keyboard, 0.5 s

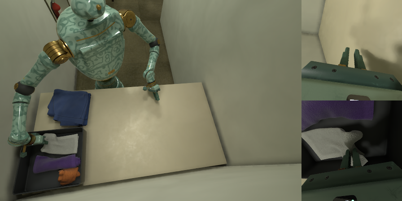R -613 1112 165, 16 99 3, -98 16 -13, 8. L 162 1102 527, 39 66 -64, -44 75 50, 16. Base. Camera 1186, 9 90 42, 100 -10 0

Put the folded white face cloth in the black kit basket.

R> a15 f3 j1 x3
